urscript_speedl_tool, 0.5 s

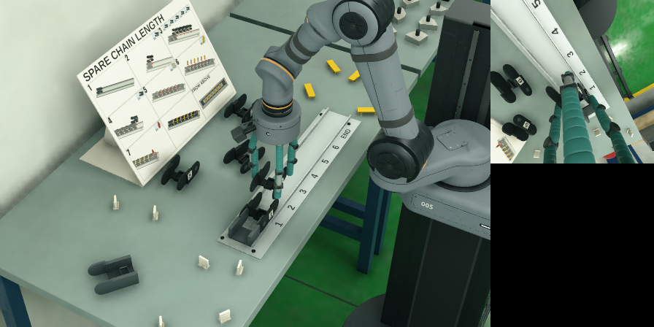R 61 1195 1277, -1 100 0, 93 1 -37, 75. Base. Camera 1272, 0 67 74, 100 0 0

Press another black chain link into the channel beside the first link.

speedl(in_tool([0.007, 0.009, 0.005, 0.00, 0.01, 0.14]), a=5)
rq_move(124)
set_base([0.000, 0.000, 0.000])
